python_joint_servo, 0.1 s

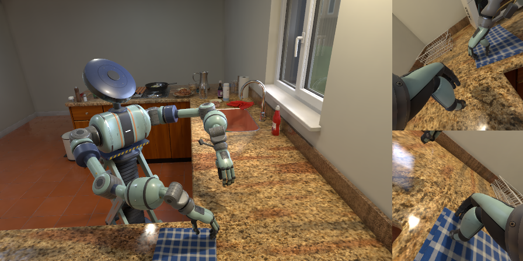R joints 72 12 -49 48 61 -66 -17, 755 -93 32, 2 1 -100, 77 64 2, 38, tips 15 20 124, 21 74 125, 4 73 125, -12 75 122. L joints 100 34 -96 81 85 -53 21, 681 120 126, 3 -2 -100, -86 50 -3, 39, tips 15 -20 124, 21 -74 125, 4 -74 125, -12 -75 122. Torso joints 387. Camera 1242 -621 771, -64 66 -39, 73 68 -3
right.servo_j([1.259, 0.211, -0.848, 0.831, 1.058, -1.147, -0.289])
right.gripper.move(0.038)
right.move_thumb(0.015, 0.020, 0.124)
right.move_index(0.021, 0.074, 0.125)
right.move_middle(0.004, 0.073, 0.125)
right.move_ring(-0.012, 0.075, 0.122)
left.servo_j([1.749, 0.595, -1.681, 1.417, 1.485, -0.931, 0.362])
left.gripper.move(0.039)
left.move_thumb(0.015, -0.020, 0.124)
left.move_index(0.021, -0.074, 0.125)
left.move_middle(0.004, -0.074, 0.125)
left.move_ring(-0.012, -0.075, 0.122)
torso.move(0.387)

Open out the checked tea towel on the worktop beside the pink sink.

right.servo_j([1.254, 0.201, -0.848, 0.809, 1.055, -1.131, -0.302])
right.move_thumb(0.015, 0.020, 0.125)
right.move_index(0.021, 0.073, 0.125)
right.move_ring(-0.012, 0.074, 0.122)
left.servo_j([1.750, 0.595, -1.681, 1.418, 1.484, -0.932, 0.363])
left.gripper.move(0.040)
left.move_thumb(0.015, -0.019, 0.124)
